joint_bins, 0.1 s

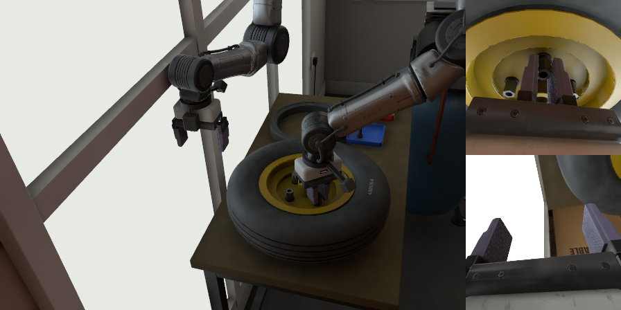R joints 6 1 13 101 -1 -106 -13, 420 -315 252, 0 0 -100, 0 100 0, 94. L joints 46 1 -105 61 53 -60 -64, 390 -51 114, 0 0 -100, 62 -78 0, 16. Torso joints 655. Camera 1198 94 837, -74 -32 -59, -33 94 -10

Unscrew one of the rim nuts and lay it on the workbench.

128 128 128 128 128 128 128 255 123 130 137 129 120 126 169 0 128
